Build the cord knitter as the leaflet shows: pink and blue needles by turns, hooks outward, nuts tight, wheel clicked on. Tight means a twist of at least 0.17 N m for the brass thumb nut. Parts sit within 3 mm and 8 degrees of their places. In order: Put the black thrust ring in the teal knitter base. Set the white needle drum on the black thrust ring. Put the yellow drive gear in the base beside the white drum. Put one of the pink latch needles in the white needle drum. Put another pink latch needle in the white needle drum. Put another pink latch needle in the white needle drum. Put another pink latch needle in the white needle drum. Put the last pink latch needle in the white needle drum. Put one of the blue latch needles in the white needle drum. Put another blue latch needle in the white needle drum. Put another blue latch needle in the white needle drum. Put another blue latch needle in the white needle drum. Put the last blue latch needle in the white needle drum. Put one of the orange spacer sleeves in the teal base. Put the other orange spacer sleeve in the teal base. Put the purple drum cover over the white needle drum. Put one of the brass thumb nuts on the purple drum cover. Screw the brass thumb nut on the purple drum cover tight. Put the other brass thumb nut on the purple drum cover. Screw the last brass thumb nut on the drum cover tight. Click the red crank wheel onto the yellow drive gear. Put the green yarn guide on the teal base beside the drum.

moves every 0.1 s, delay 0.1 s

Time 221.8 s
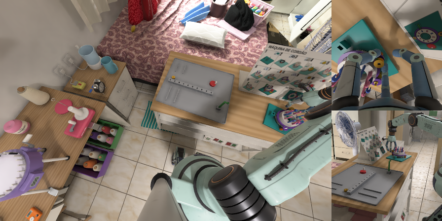C569 R695660323501600503600499500035t500476647i521512647m475510647e623578275

R486499506m504501499
R493500493
R500501490m501496499
R504501492m498496500
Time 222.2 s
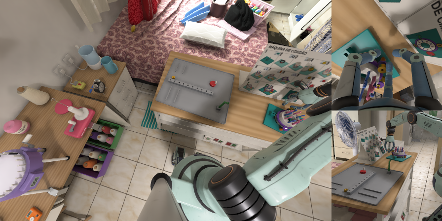C569 R691660324501600503600499500032t500476647i521512647m484518646e620574277

R504501493m496496501
R504501493m495497501
R503501492m493497502
R500500492m493496501
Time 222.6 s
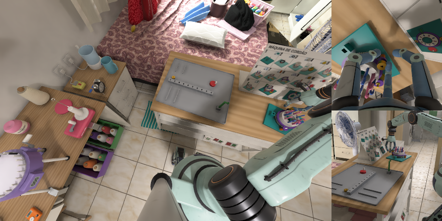C569 R693660322501600503600499500031t500476647i521512647m484515646e621574275

R498500492m492496502
R497500492m492495501
R500500491
R505500493m495491500
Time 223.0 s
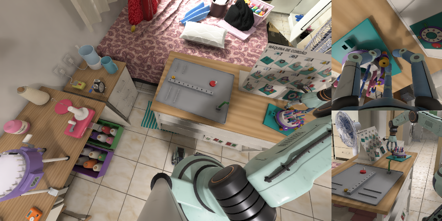C569 R693660319501600503600499500035t500476647i521512647m478517648e621571274

R508501505m498492499
R508501517m503499500
R505501515m504503500
Rm505501499
